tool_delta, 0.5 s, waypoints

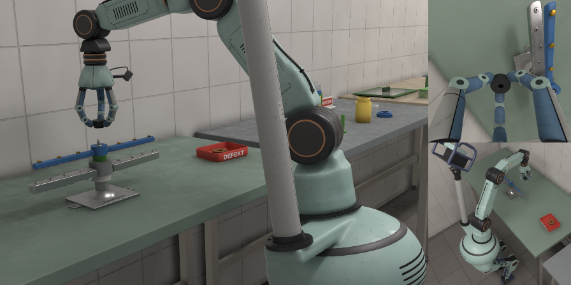R -312 244 1344, -1 100 1, 3 1 -100, 28, tips 0 -19 146, 19 11 146, -20 12 146. Base. Camera 415, -1 22 97, 100 2 0

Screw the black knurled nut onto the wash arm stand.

R513582487500500416485t500512495i485491492m515491493 B500500500
